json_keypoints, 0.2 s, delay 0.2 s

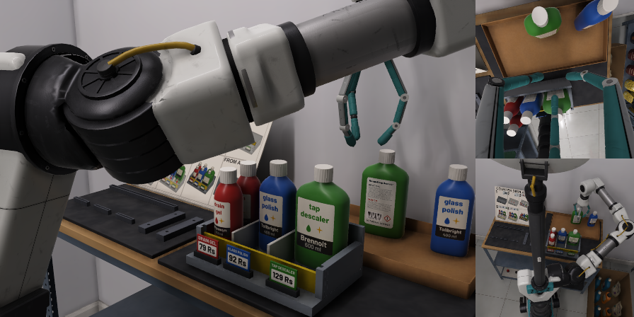R 540 -363 1045, -2 -1 -100, -85 -53 2, 50, tips 0 -31 200, 27 16 199, -27 16 199. Base. Camera -334 -478 1232, 89 37 -26, 38 -92 0
{"arm": {"points": [542.1, -362.1, 1164.8, 569.9, -344.7, 1044.2, 510.6, -381.4, 1045.4], "thumb": [0.0, -31.0, 199.5], "index": [27.3, 15.8, 199.2], "middle": [-27.1, 15.7, 199.1]}, "base": [0.0, 0.0, 0.000]}

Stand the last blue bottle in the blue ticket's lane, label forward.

{"arm": {"points": [568.7, -420.4, 1161.5, 602.6, -422.4, 1041.3, 533.0, -417.9, 1041.8], "thumb": [0.0, -31.0, 199.6], "index": [27.7, 15.8, 199.2], "middle": [-26.8, 15.9, 199.1]}}
